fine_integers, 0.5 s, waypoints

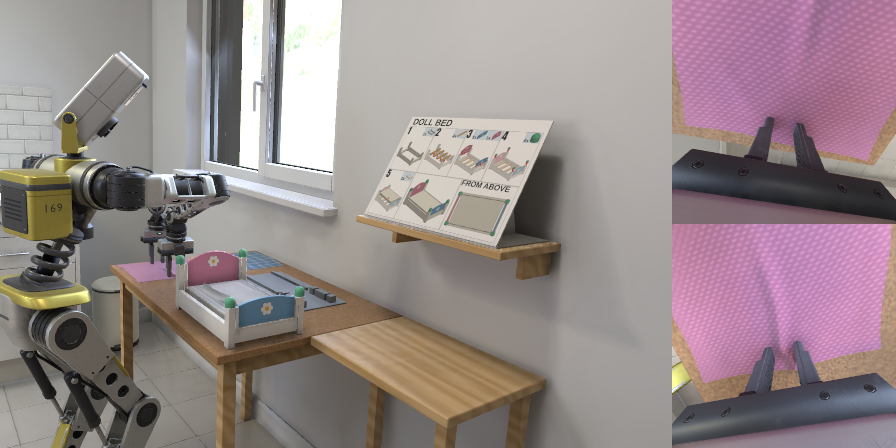R 423 69 14, 4 10 -99, 94 -33 0, 28. L 488 255 14, 1 1 -100, -94 33 0, 29. Base. Camera -758 -1441 547, 80 57 -18, 58 -81 6
42280,6938,1443,-25142,-17755,-1342,2815,48781,25466,1350,-18126,25511,105,2869,0,0,0

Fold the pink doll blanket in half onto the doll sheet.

42267,6939,1244,-25147,-17760,-1364,2076,48776,25459,1151,-18122,25511,231,1992,-3,0,2
